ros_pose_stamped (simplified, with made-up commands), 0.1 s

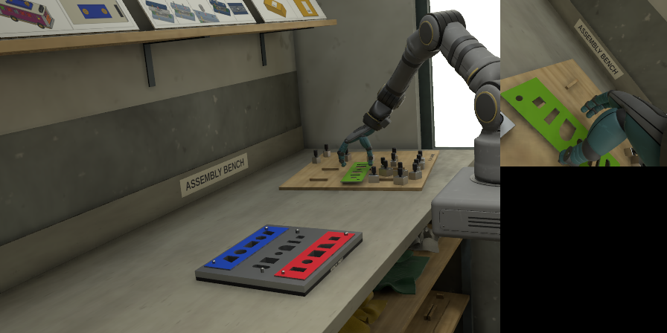R 509 -280 49, 0 1 -100, 98 21 1, 65, tips 12 1 104, 18 78 105, 3 78 105. Base. Camera -129 1319 433, 52 -83 -21, -85 -51 -10
pose: {position: {x: 0.5091, y: -0.2797, z: 0.0492}, orientation: {x: -0.628, y: -0.778, z: -0.005, w: 0.002}}
gripper: {position: 0.0648}
thumb: {thumb_x: 0.0124, thumb_y: 0.0005, thumb_z: 0.1044}
index: {index_x: 0.0180, index_y: 0.0779, index_z: 0.1054}
middle: {middle_x: 0.0032, middle_y: 0.0780, middle_z: 0.1054}
base: {forward: 0.0000, left: 0.0000, turn_left: 0.000}

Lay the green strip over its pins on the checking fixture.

pose: {position: {x: 0.5102, y: -0.2790, z: 0.0298}, orientation: {x: -0.628, y: -0.779, z: -0.005, w: 0.001}}
gripper: {position: 0.0649}
thumb: {thumb_x: 0.0125, thumb_y: 0.0006, thumb_z: 0.1044}
index: {index_x: 0.0179, index_y: 0.0781, index_z: 0.1053}
middle: {middle_x: 0.0032, middle_y: 0.0782, middle_z: 0.1054}
base: {forward: 0.0000, left: 0.0001, turn_left: 0.000}
